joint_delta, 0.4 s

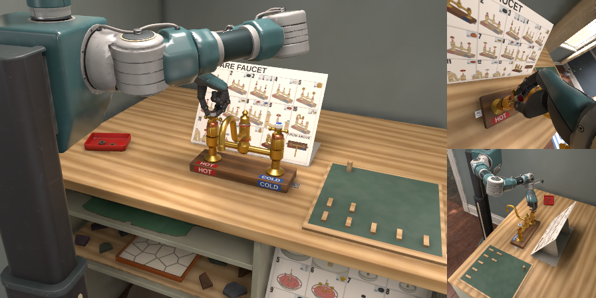R joints 96 45 -108 119 57 -99 128, 497 -180 1050, 0 -1 -100, 60 -80 1, 13, tips 15 32 124, 23 58 125, 6 61 125, -10 43 56, -22 42 51. Torso joints 803. Base. Camera -636 -498 1512, 87 22 -45, 25 -97 2

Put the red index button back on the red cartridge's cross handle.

R493498497495496505500487t502522493i498488495m500490496r500499500l500500500
